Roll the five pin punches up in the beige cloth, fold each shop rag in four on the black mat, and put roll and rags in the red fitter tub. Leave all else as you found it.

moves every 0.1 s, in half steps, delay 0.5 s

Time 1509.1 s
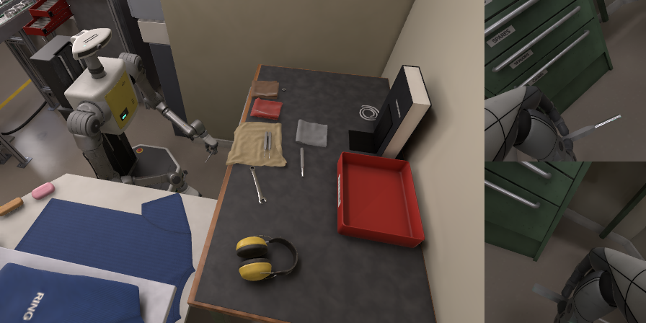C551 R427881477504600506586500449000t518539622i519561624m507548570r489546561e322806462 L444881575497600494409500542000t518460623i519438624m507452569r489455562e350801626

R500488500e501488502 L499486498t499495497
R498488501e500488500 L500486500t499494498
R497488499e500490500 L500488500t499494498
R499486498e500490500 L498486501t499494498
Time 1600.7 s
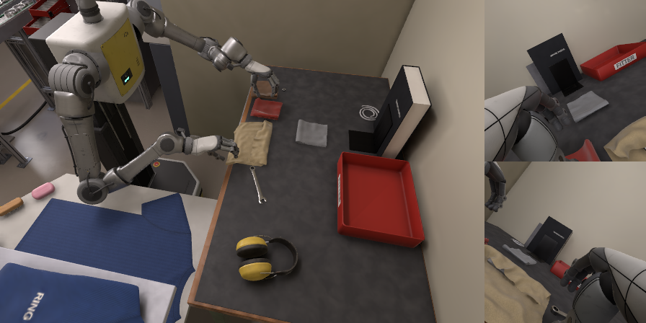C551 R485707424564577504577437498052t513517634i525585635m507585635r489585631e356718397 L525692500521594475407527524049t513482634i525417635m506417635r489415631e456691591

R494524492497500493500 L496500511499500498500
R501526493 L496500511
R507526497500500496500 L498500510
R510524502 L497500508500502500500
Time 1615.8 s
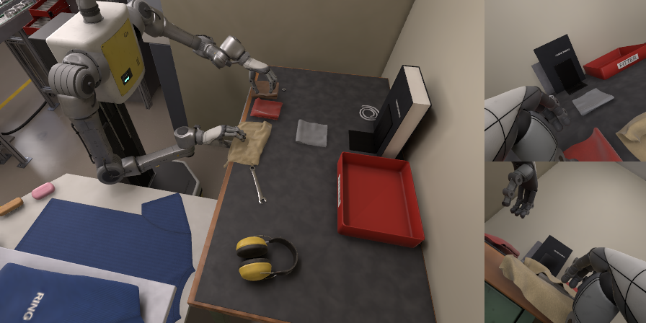C551 R494724459582556493556417495066t512510634i525593636m507592635r488592631e361728426 L524695509523593471408531525049t513482634i525417635m506417635r489415631e449693600

R497494499499500503500i500495500m500495500r500495500e507500492
R496494500499500503500i500495500m500495500r500495500
R494496501i500495500m500495500r500496500
R494498501502500499500i500494500m500495500r500495500
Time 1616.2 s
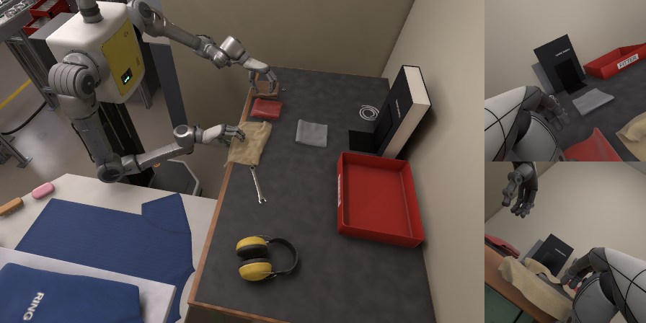C551 R493723459581558493558419495056t513518634i525588636m507591635r489589631e360728427 L524695509523593471408531525049t513482634i525417635m506417635r489415631e449693600

R493498499501500497500m500495500
R493498499i500494500m500495500r500495500
R494500501499500498500m500495500
R494500501500500496500i500495500m500495500r500496500
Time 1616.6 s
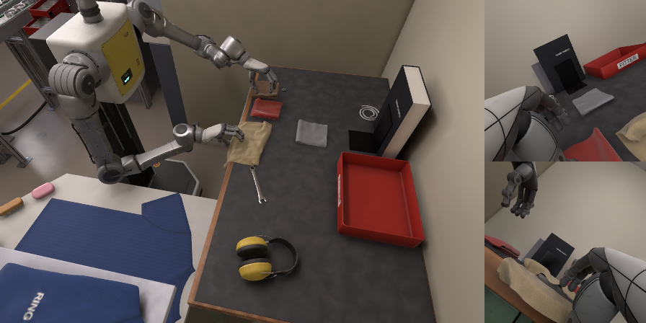C551 R493722459580559493559420495055t512513634i525584636m506585635r489583631e361728426 L524695509523593471408531525049t513482634i525417635m506417635r489415631e449693600

R493500499m500495500r500497500
R493498499501500497500t501507499i500496499m500499499r500495500
R492498502500500496500t501503500i500498500m500499500r500498500
R494500501t501506500i500498500m500497500r500498500
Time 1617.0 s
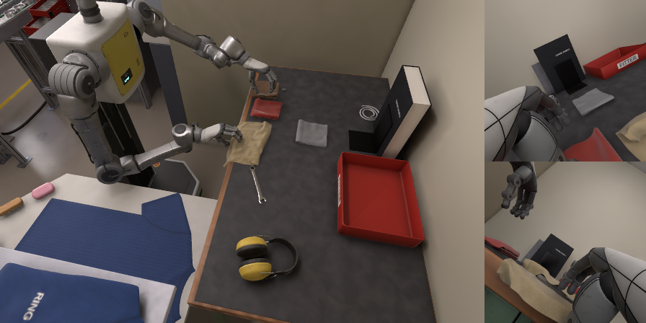C551 R492722460581558493558419495049t512512634i525577636m506579635r489577631e359728426 L524695509523593471408531525049t513482634i525417635m506417635r489415631e449693600

R496500500t501506500
Rt502509500
R497498499t502511500
Rt501505500
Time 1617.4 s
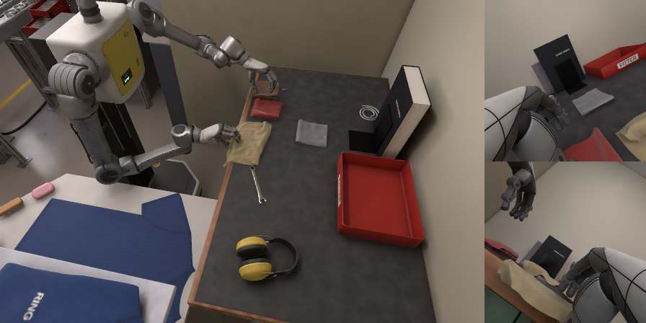C551 R490722460583556493555417495041t513517634i525572635m506575635r489573631e358728425 L524695509523593471408531525049t513482634i525417635m506417635r489415631e449693600

Rt501504500
Rt500504499i500496499m500498499r500497500
Rt501511498i499492498m500496499r500494500
Rt500501500i500501500m500500501r500501500
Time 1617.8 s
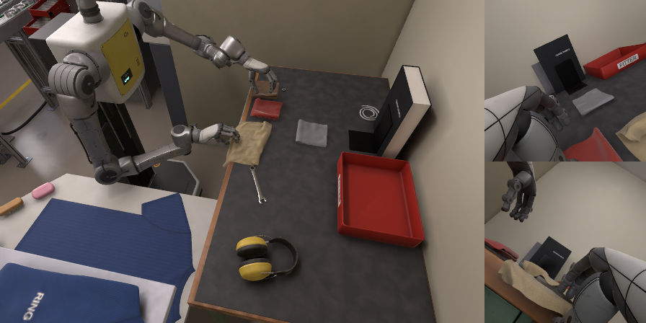C551 R490722460583556493555417495029t515527634i525571636m506572635r489572631e358728425 L524695509523593471408531525049t513482634i525417635m506417635r489415631e449693600

Rm500502501r500502500
Rm500502500r500504500
Rm500501500
hold
hold
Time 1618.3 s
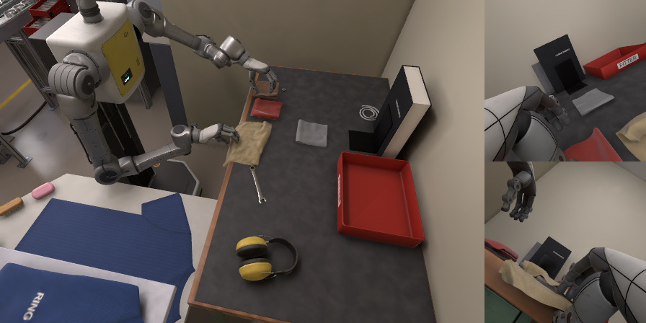C551 R490722460583556493555417495018t516534633i524566634m506569634r489568632e358728425 L524695509523593471408531525049t513482634i525417635m506417635r489415631e449693600

hold
hold
Rt500501500i500498500m500498500r500498500
R497498499t500502500i500499500m500499500r500496500
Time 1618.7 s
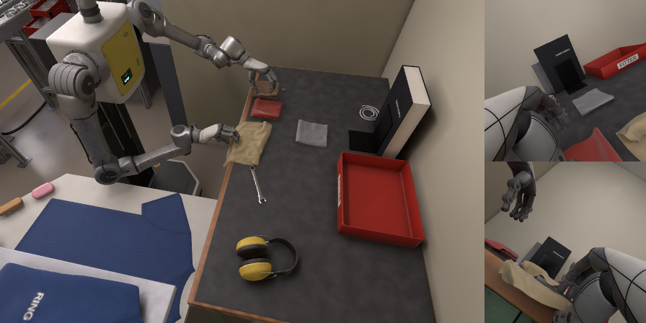C551 R490722460583556493555417495026t515530634i525572635m506572635r489572632e358728425 L524695509523593471408531525049t513482634i525417635m506417635r489415631e449693600

R497496499t501510498i499494499m500497499r500494500
R497496499499500503500t500502500i500498500m500497500r500497500
Rt500502501i500496500m500495500r500497500
R497498499501500502500t500500501i500497500r500497500
Rt500502501i500496500m500495500r500494500
R496498500t501504500i500496500m500495500r500494500
R494500501t501504500i500496500m500495500r500494500
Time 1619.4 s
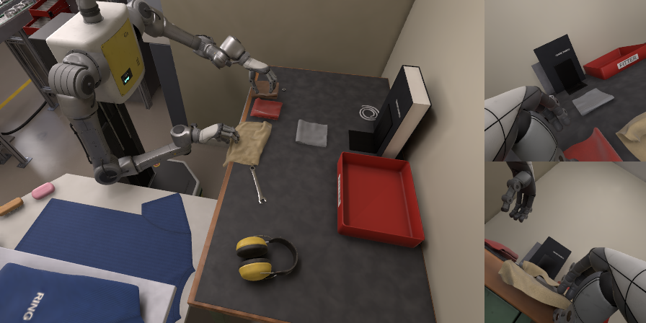C551 R490722460582556493556417495016t516536633i524567635m506569635r489567632e358728425 L524695509523593471408531525049t513482634i525417635m506417635r489415631e449693600

R494500501499500498500t501505500i500496500m500495500r500494500
R495500498500500496500t501504500i500496500m500495500r500494500
R495500498t501504500i500496500m500495500r500494500
Rt501504500i500495500m500494499r500494499
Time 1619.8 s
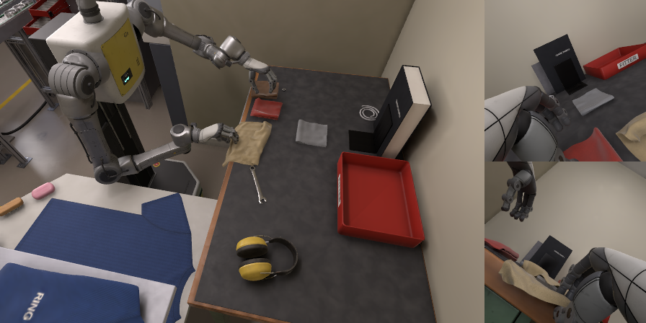C551 R490722460582557493557418495012t516536634i525564635m506564635r489562632e358728425 L524695509523593471408531525049t513482634i525417635m506417635r489415631e449693600

R497502499t501504500i500495500m500493499r500495499
Rt501505500i500494500m500493499
R498504501500500500500t501506500i500493499m500498499
Rt501507500
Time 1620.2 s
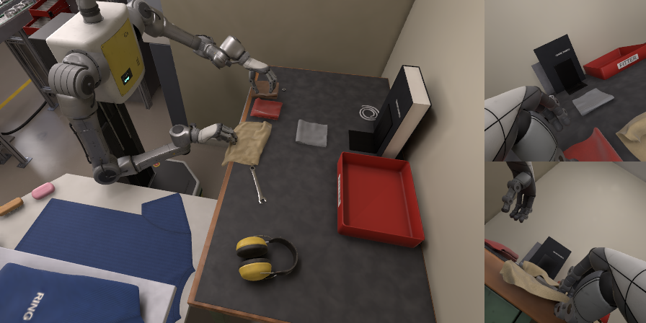C551 R489722460583555493555417495001t517542634i525559635m507559636r489556633e357728425 L524695509523593471408531525049t513482634i525417635m506417635r489415631e449693600

Rt501507498i498494498m499493497
Rt501511496i497492497m499491497
Rt501511496
R499506498t501511496
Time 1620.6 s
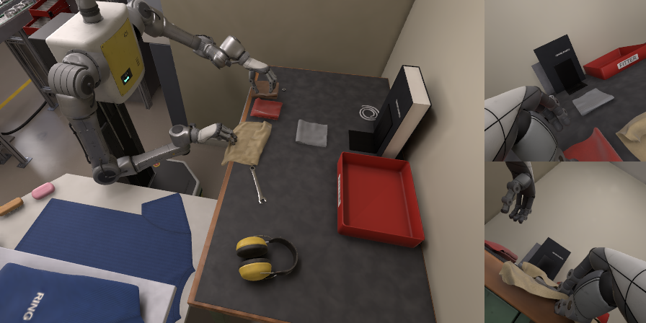C551 R489722460583555493555416495000t517544636i526557637m507558637r489554632e357728424 L524695509523593471408531525049t513482634i525417635m506417635r489415631e449693600

Rt501511496
Rt501511496
R499506498t501512497
Rt501512497
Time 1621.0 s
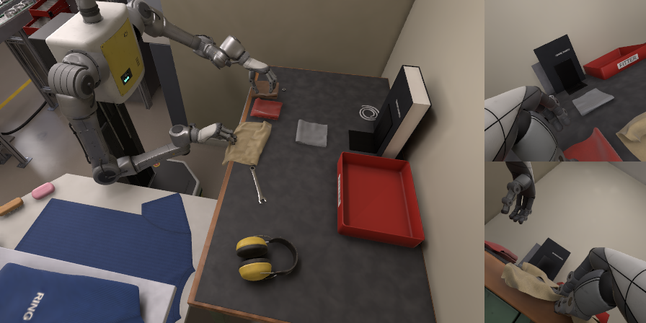C551 R489721460583555493554416495000t517543635i525555636m506556637r489553632e357728424 L524695509523593471408531525049t513482634i525417635m506417635r489415631e449693600

R499504498502500504500t501512497
R501500497501500506500t501512496
R505494498502502510500t501511496e508502512
R505488498503502512500t501511496
R507480497502502514500t501512496e526500499
R509476496503502516500t502513496e535498490
R510476498504502518500t502513496
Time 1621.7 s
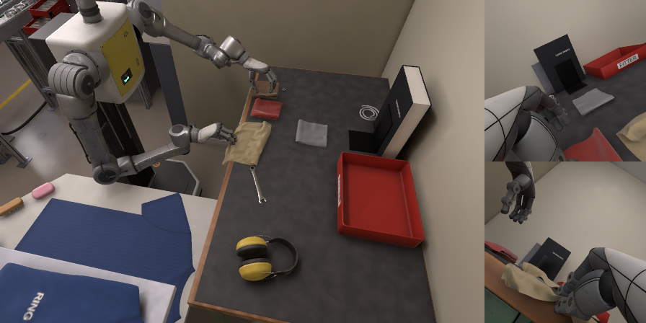C551 R489721460582556493556417495000t517543636i525555636m506556637r489552632e357728425 L524695509523593471408531525049t513482634i525417635m506417635r489415631e449693600

R513474499503502516500t502514496
R514476498503502516500t502515496
R512476497503504516500t502516495i499494498
R510474498503504516500t502517495m500496498
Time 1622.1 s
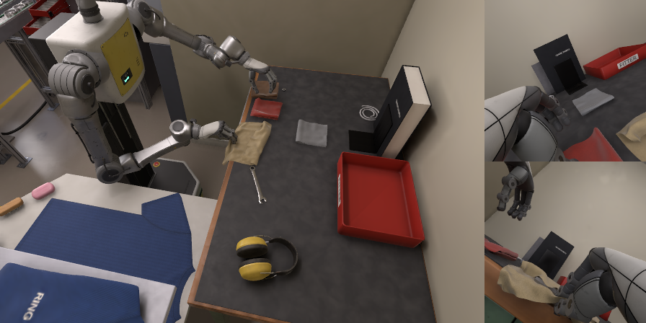C551 R490718459576565494564424493000t517541636i525553635m506552636r489551631e361728425 L524694509523593471408531525049t513482634i525417635m506417635r489415631e449693600

R511474499502504514500t502518494i498493497
R513476499502504514500t502519494i498492497m500495498e556492497
R514476498503504516500t502519493i497491496e560488488
R515478495503504516500t502520493i497489496m499494497e562484487
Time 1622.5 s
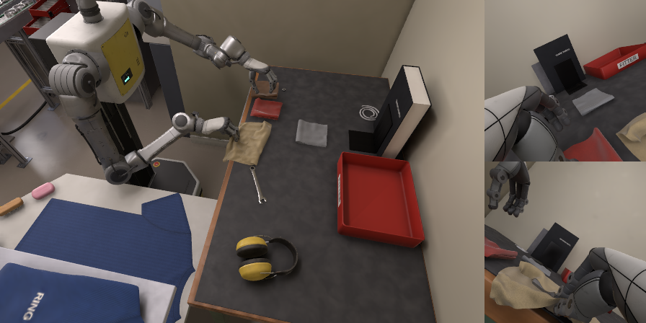C551 R494714459567574495573433490000t517541636i525553635m506552636r489551631e371727424 L524695509523593471408531525049t513482634i525417635m506417635r489415631e449693600

R515478495503504516500t502521493e563482489
R518480496503504516500t503522492i497488495e562480491
R518480496503504516500t503523491i497487495m500493496e563478493
R520482495504504518500t503524490e563476493
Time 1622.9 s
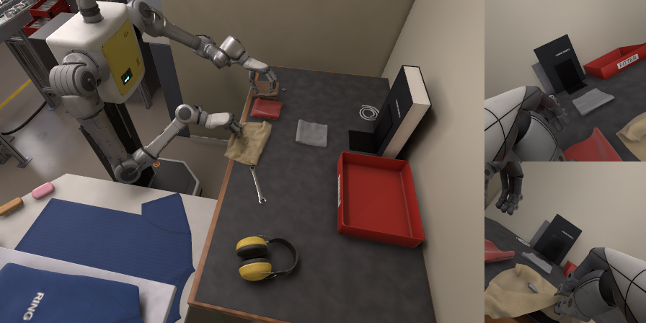C551 R496709459558581495580442486000t517543636i526555636m507552636r489551631e382726423 L524695509523593471408531525049t513482634i525417635m506417635r489415631e449693600

R520484495506504517500t503524490i496486494e559476495
R517484494504504514500t503525490i496485494m499492496e549480502
R511486495503504512500t503527489e538484507
R508490498502502508500t503525490e530484499
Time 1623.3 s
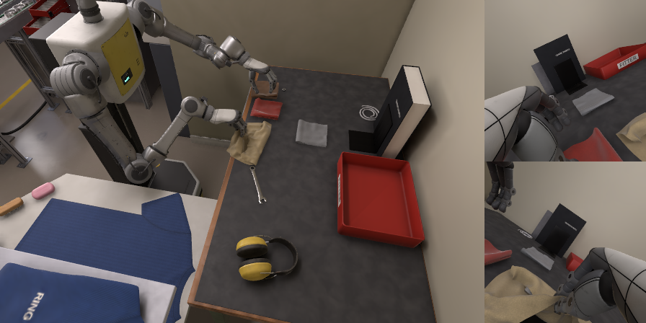C551 R500706458548588495586452482000t517544635i525555636m506552636r489551631e395721421 L524695509523593471408531525049t513482634i525417635m506417635r489415631e449693600

R505492498501502506500t503523491i494489495m500493496e524484491
Rt502516494i494493497m500495497e516490493
Rt502515495
Rt502516495
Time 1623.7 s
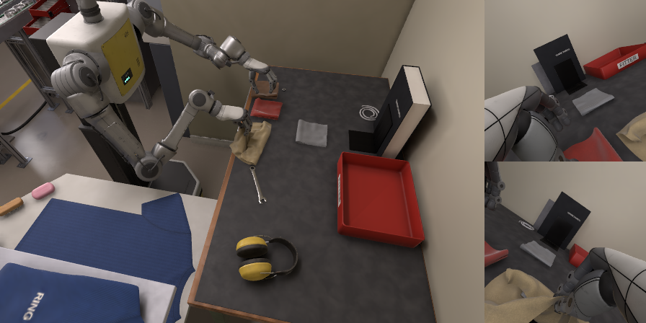C551 R504703457537593497590463479000t517544635i528553635m506552636r489551631e405717421 L524695509523593471408531525049t513482634i525417635m506417635r489415631e449693600

Rt502516495
Rt502516495
Rt502516495
Rt502516495 L497498497t500497500i500503500m500502500r500503500
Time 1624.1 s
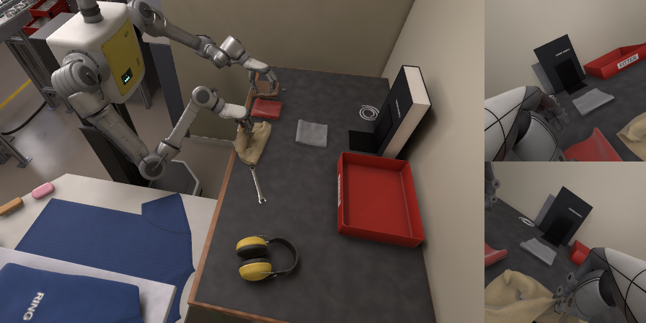C551 R505703457534594497591466478000t517544635i525553635m506552636r489551631e408715420 L524695509523593471408531525049t513482634i525417635m506417635r489415631e449693600

Rt502516495 L493500494499500498500t501495500i500505500m500505500r500505500
R499498498t502516495 L490500492i500505500r500505500
R499496498503498501500t502516495 L485502487497502497500t501496500i500504500m500505500r500505500
Rt502516495 L482504484497502497500t500499500i500501500m501500500
R499496498503498501500t502516494 L477506480497500497500t500495500i500503500m500501500
R498496496503498501500t502516494 L477506478496500495500t500499500i500501500
R498496496503498501500t502516494 L476508476496502495500t500498500i500501500
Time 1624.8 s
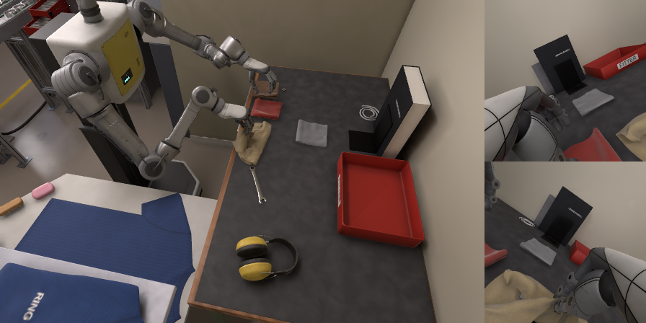C551 R505703457535594497591466478000t517544636i525554635m506552636r489551631e408715420 L523695509524593471408532525043t514479634i525420635m506420635r489419631e449694600

R499496498503496501500t502516495 L476508476496502495500m500501500e486518489
R499496498t502516495 L476506476495500494500e486518489
R499496498503498501500t502516495 L476506476495500494500
R499496498503498501500t502516495 L474508477494502496500
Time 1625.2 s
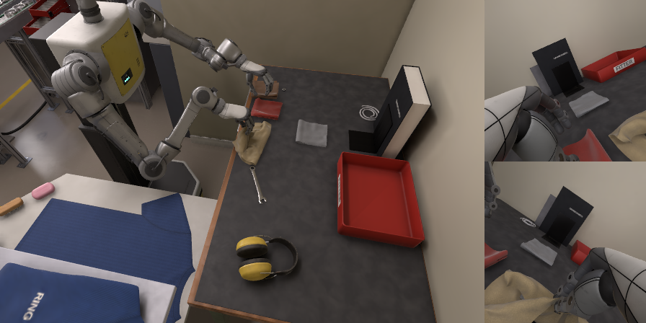C551 R505702457534594500592467478000t517544636i525554636m506553636r489551631e408715420 L520696505526591468409534525037t514476634i525423635m507422635r489423631e446698598

R498496496503498501500t502516495 L474508477494502496500
R498496496503496501500t502516495 L476506476496502495500
Rt502516495 L476508476496502495500
R499496498503498501500t502516495 L476508476496500495500
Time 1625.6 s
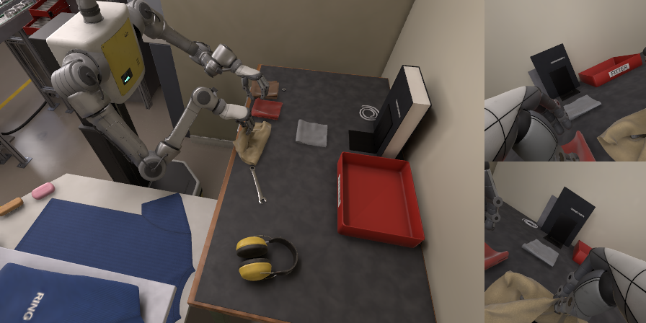C551 R505702456533594502593468480000t517544636i525554635m506552636r489551631e408715419 L515698500529589465411539524035t514475634i525424635m506423635r489423631e443702595

R499496498503498503500t502516494 L476508476496500495500
R499496498t502516494 L476508476496502495500
R499496498501496502500t502516494 L477506478496502495500
R499496498503496501500t502516495 L474506477494502496500
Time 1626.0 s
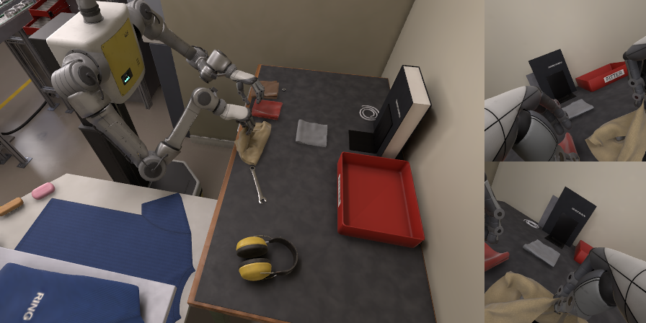C551 R506701456532595504593469481000t517544636i525554636m506553636r489551631e408715418 L510699494532587461413543524035t514475634i525424635m506423635r489423631e438707592

R499496498503498501500t502516495 L476508476493502494500
R499498498503498501500t502516495 L478510477495502494500
R499498498503496501500t502516495 L481512478496500495500
R499496498503496501500t502516495 L484516474494500496500e479516483
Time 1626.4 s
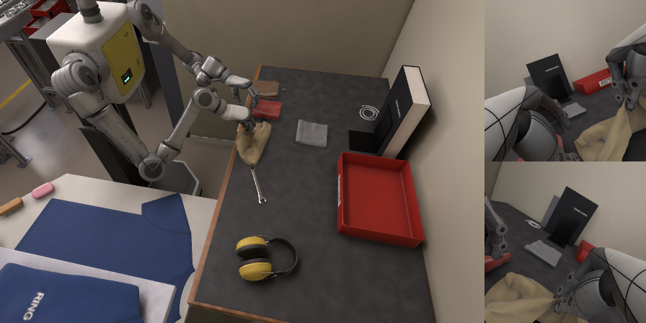C551 R506701456530595507594471483000t517544635i525554635m506552636r489551631e409714418 L505701489535584458415547523035t514475634i525424635m506423635r489423631e434711588

R499496498503498501500t502516495 L488518475494500496500
R499496498503498501500t502516495 L492520477494500496500
R499496498503498501500t502516494 L494522478491500495500
R497496499503498501500t502516494 L494522477491500495500
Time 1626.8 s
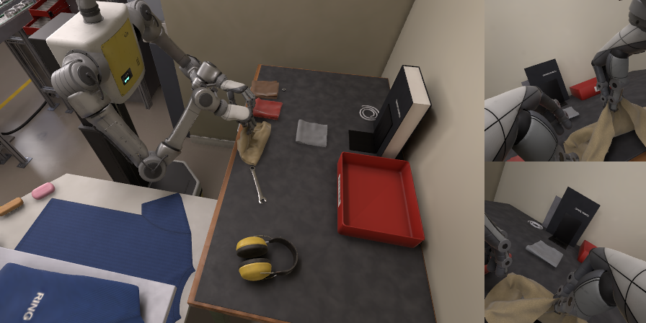C551 R506701456529595509595473484000t517544636i525554635m506553636r489551631e409714417 L501704483537581454417551521035t514475634i525424635m506423635r489423631e428716584

R497496499501496502500t502516494 L494522477494500496500
R499496498501496502500t502516495 L496522477492500497500
R499496498503498501500t502516495 L502520479492500497500
R499496498503498501500t502516495 L507514481
